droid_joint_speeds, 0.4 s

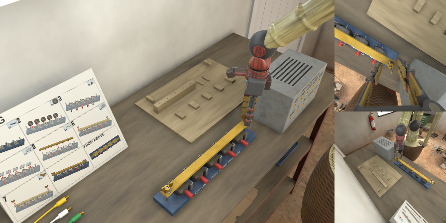R joints -25 -5 35 109 0 41 162, 421 187 951, 0 0 -100, 68 -73 0, 48. Torso joints 190. Base. Camera -99 910 1740, 60 -44 -67, -59 -81 0

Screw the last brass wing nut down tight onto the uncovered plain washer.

[0.01, 0.00, 0.00, 0.00, 0.02, -0.01, -2.09, 0.63, 0.000, 0.000, 0.000, 0.000]
